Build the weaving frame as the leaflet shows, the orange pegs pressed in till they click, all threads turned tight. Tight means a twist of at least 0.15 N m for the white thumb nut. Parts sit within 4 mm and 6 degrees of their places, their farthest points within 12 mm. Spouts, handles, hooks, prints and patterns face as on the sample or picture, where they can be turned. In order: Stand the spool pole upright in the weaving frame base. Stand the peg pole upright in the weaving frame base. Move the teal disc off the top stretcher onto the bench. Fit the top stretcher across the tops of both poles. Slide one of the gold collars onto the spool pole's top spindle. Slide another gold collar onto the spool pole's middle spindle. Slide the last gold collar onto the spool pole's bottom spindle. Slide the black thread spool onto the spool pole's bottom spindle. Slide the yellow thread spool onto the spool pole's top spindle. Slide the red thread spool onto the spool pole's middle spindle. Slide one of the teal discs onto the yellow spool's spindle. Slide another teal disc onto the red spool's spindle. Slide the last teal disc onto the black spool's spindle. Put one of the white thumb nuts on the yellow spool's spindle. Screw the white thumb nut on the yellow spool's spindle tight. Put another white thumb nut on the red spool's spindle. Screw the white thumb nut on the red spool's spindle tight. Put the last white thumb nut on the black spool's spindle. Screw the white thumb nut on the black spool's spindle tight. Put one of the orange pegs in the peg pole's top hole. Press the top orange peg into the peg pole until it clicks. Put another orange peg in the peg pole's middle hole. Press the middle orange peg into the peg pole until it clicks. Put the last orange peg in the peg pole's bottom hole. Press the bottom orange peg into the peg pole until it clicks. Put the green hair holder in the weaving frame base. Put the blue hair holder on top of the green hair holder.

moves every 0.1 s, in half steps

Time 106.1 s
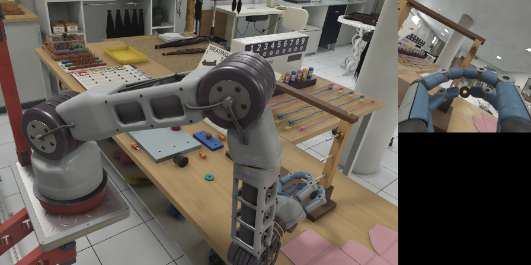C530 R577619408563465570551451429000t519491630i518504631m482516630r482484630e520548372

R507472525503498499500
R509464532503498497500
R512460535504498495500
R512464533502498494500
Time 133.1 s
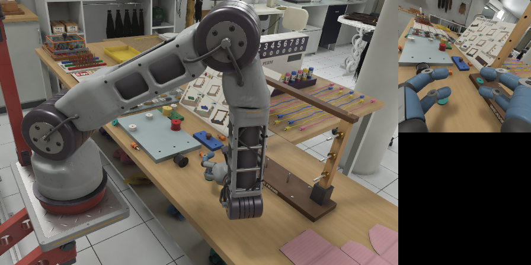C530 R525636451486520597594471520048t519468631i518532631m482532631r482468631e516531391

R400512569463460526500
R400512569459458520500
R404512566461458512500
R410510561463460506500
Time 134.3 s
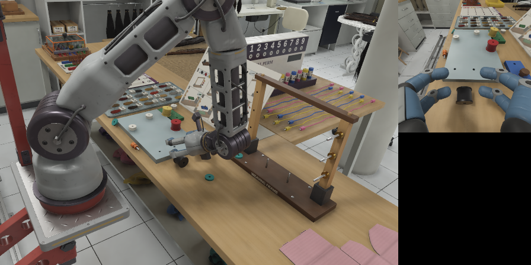C530 R495640469445550567577500563048t519468631i518532631m482532631r482468631e504517422

R500514500
R500530500
R496546498
R496550498
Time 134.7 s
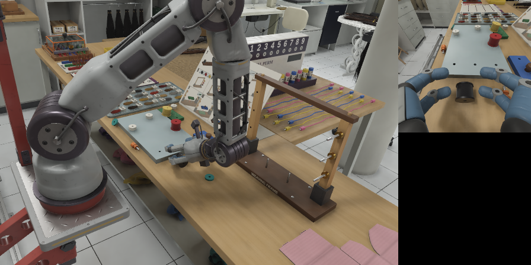C530 R494647469445550567577500563048t519468631i518532631m482532631r482468631e509522423

R500542500
R502528501
R500516500
hold
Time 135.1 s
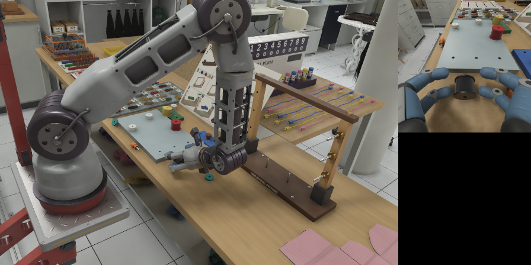C530 R494653469445550567577500563048t519468631i518532631m482532631r482468631e514528424

R500502500
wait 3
Rt500503500i500496500m500496500r500504500
Rt500507500i500492500m500493500r500507500
Rt500509500i500489500m500490500r500510500
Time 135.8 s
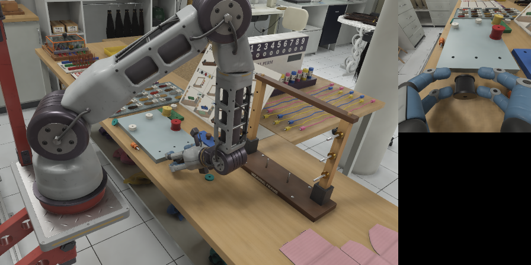C530 R494653469445550567577500563039t519473631i518527631m482527631r482472631e514528424

Rt500506500i500495500m500495500r500505500
Ri500495500m500500499r500500499
Ri500497500m500500499r500500499
Rt500501500
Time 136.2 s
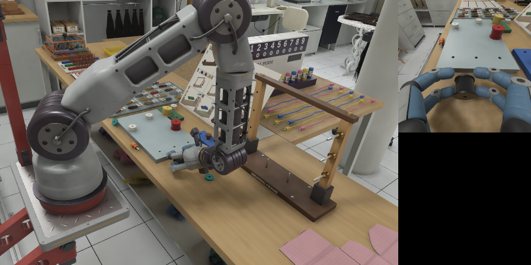C530 R494653469445550567577500563028t519477631i518521631m482526631r482473631e514528424

Rt500502500
Rt500499499i500498499m500497499r500503499
Rt500501499i500495498m500494498r500506498
Rt500503498i500491496m500490496r500510496
Rt500505498i500491496m500489496r500511496
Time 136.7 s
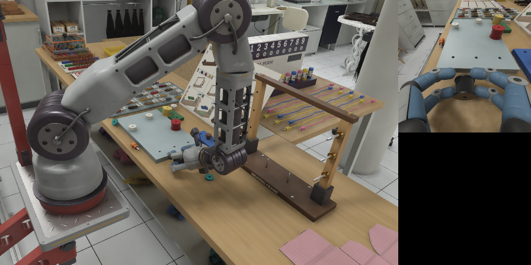C530 R494653469445550567577500563019t519480629i518514628m482525630r482475630e514528424

Ri500494497
Ri500498499
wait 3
R500498500
R500494500
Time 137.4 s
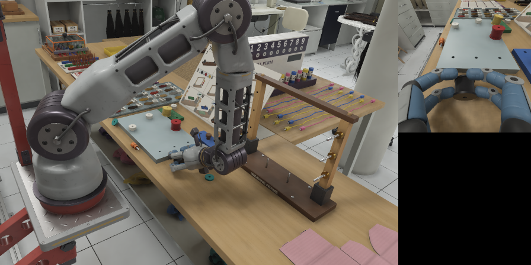C530 R494653469445550567577500563012t519483628i518511626m482525630r482475630e514528424

R500486500
R501474498
R504460495493498497500
R512454492485496494500
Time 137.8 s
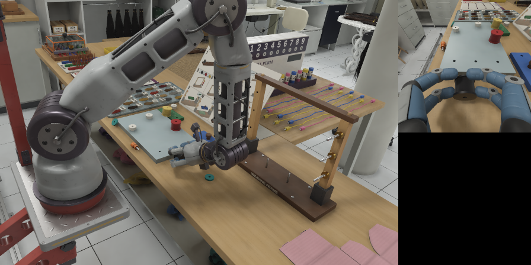C530 R495647469445552566577500564012t519483628i518511626m482525630r482475630e509522423

R524460484472494484500
R537472474458496476500
R543480468450500469500
R549486464448504464500
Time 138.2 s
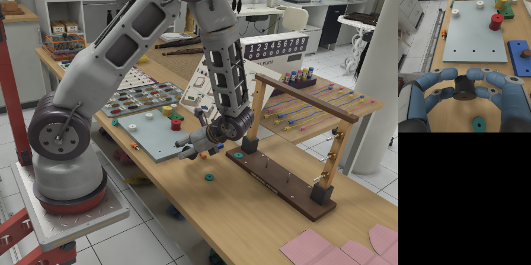C530 R502642463455576547576506565012t519483628i518511626m482525630r482475630e493508424

R553486461449510460500
R555486460455518458500
R559486455460524455500
R563486452467530454500
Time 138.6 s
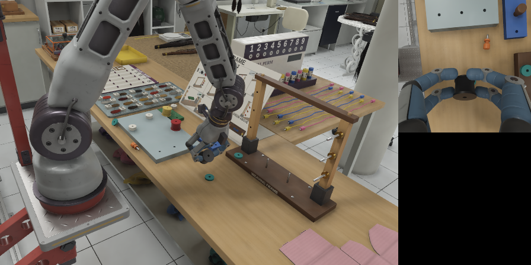C530 R516639453486597521584501554012t519483628i518511626m482525630r482475630e477498424

R567486452478536452500
R570488451490538451500
R571488447500542452500
R573488443508544454500
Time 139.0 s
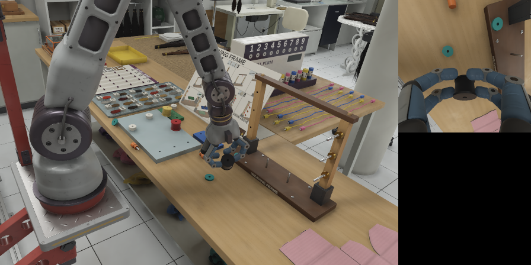C530 R532636443524596512592473529012t519483628i518511626m482525630r482475630e470494420

R574490440514544456500
R576492436516544457500
R575492433523542460500
R574490435529540462500
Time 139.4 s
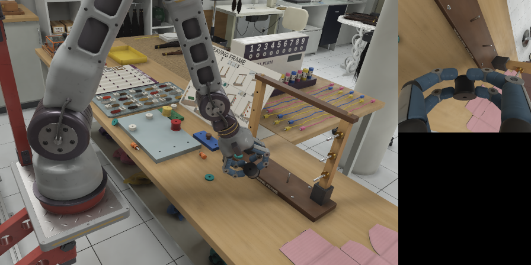C530 R549632431556582510583444495012t519483628i518511626m482525630r482475630e474495416

R570492440538534466500
R566494445544530471500
R562494448551526476500
R559494451553522476500
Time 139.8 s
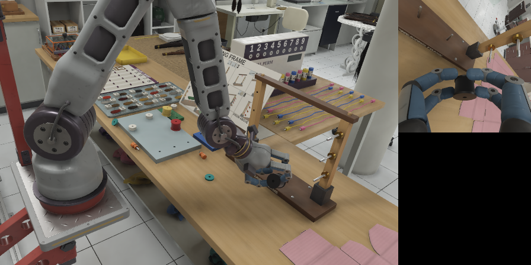C530 R564630420575563519564436458012t519483628i518511626m482525630r482475630e485501408

R553494455551518480500
R544496462547512485500
R528498475534506490500
R514500486519502495500
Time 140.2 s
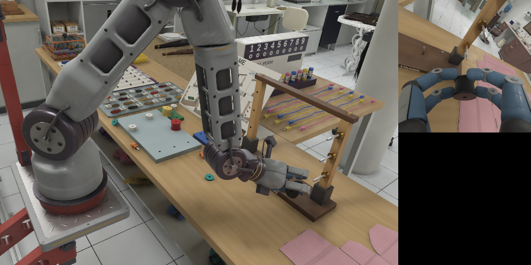C530 R574628412584546530552449432012t519483628i518511626m482525630r482475630e495508397

R506498496
hold
R500500500
hold
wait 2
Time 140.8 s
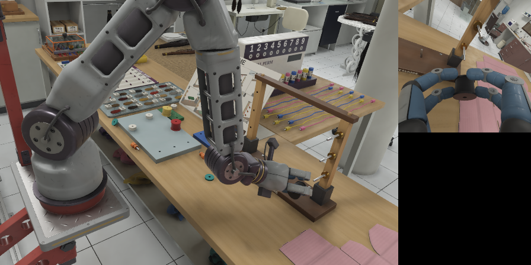C530 R575628412584544531552450430012t519483628i518511626m482525630r482475630e496509396

R507500505
R516500513501500498500
R526500521503498497500
R532498526503498497500
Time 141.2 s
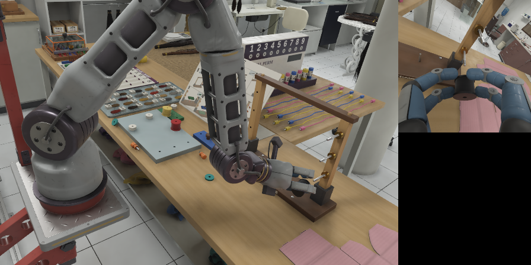C530 R579628415584543533552451430012t519483628i518511626m482525630r482475630e498510398

R535498525502498496500
R530500523
R522500515
R515498511
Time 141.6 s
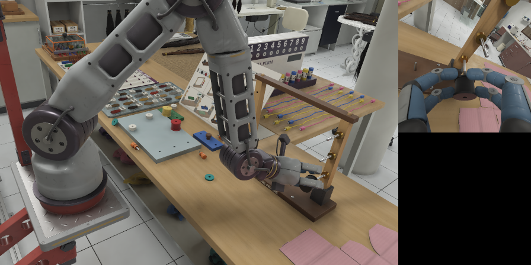C530 R584628419585542533552450430012t519483628i518511626m482525630r482475630e500512401

R513498510
R511500509
R514500512
R520500515
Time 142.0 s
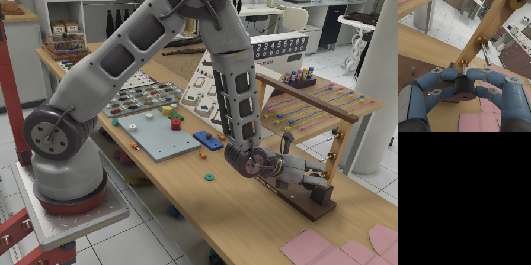C530 R588628422585542533552450430012t519483628i518511626m482525630r482475630e501513402

R523500518
R523500518
R525500519
R523500518
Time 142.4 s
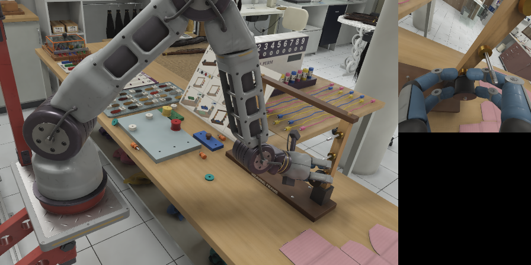C530 R593628426585542533552450430012t519483628i518511626m482525630r482475630e503514405

R518500514
R512500507
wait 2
R499500502
hold
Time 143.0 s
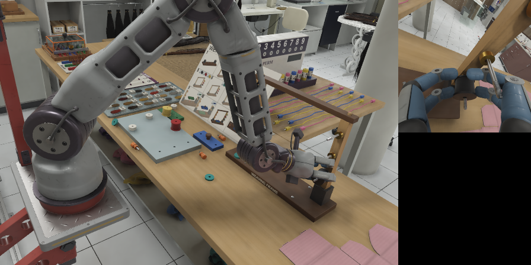C530 R595628427585542533552450430012t519483628i518511626m482525630r482475630e504515407

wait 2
Rt500498500i500502501m500492497r500508497
Rt500492503i500510504m500499500r500501500
Rt500487504i500519506m500506502r500494502
Rt500487503i500519504m500508502r500492502
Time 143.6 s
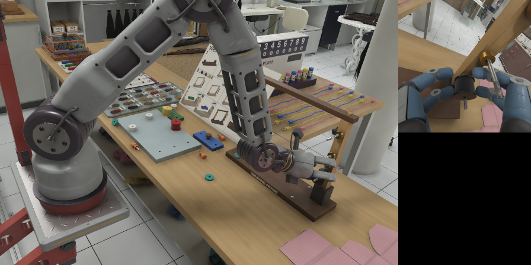C530 R595628427585542533552450430035t519473631i518524631m482528631r482472631e504515407

Ri500513502m500508501r500492501
Rm500504500r500496500
hold
hold
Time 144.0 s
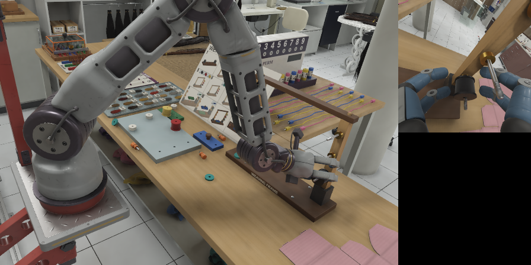C530 R595628427585542533552450430050t519467632i518532632m482533632r482467632e504515407

hold
R497500497
R490500492
R475498481
R462500471
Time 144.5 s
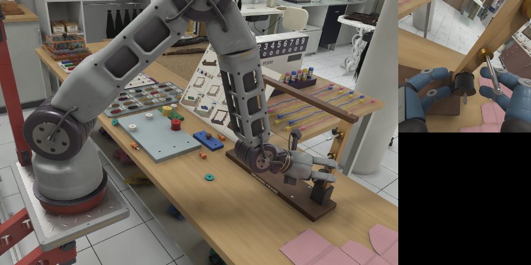C530 R592628425585542533552450430050t519467632i518532632m482533632r482467632e503514405

R453500466
R448502470501500503500
R442502494503500510500
R440504525501498518500
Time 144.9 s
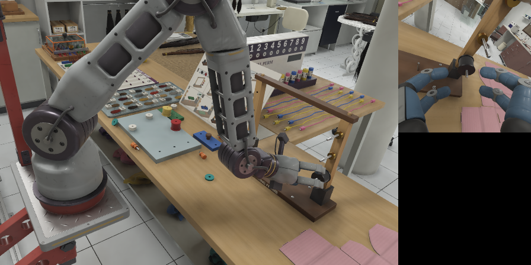C530 R581628420584544533553452430050t519467632i518533632m482533632r482467632e498511402

R435506560500498526500
R432506582500500530500
R429506594500500532500
R430506597500500532500
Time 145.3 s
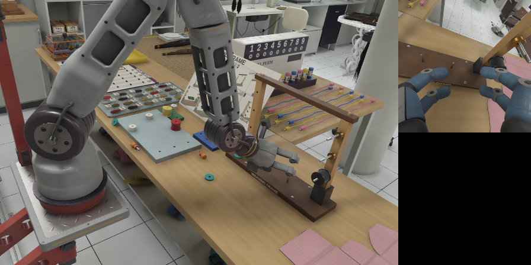C530 R566630436573560534562464430050t519467632i518533632m482533632r482467632e488503412

R428508596500498532500
R430508597498498532500
R430508597496498531500
R429508599494498530500
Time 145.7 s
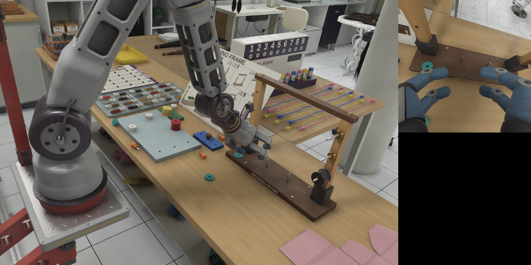C530 R551632456557576533569478431050t519467632i518533632m482533632r482467632e478498423

R428508596493500527500
R428508596493500527500
R427508598493500527500
R431508595492500525500
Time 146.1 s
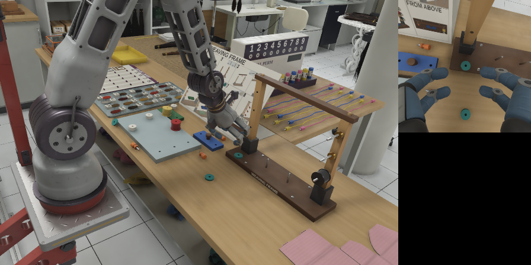C530 R535634476540587528572489432050t519467632i518533632m482533632r482467632e470497433

R441508582494500521500
R450508568493502517500
R453508561492502514500
R449508568494502515500
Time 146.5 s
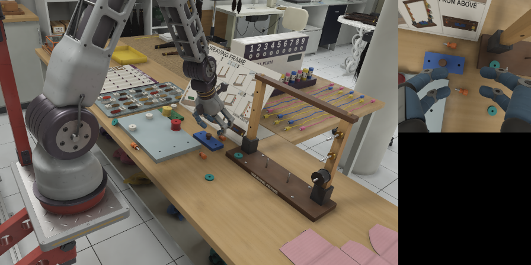C530 R523635492528593522573494432050t519467632i518533632m482533632r482467632e467498441

R437508585492504520500
R428510598488506523500
R424510601486506524500
R424510601486508523500
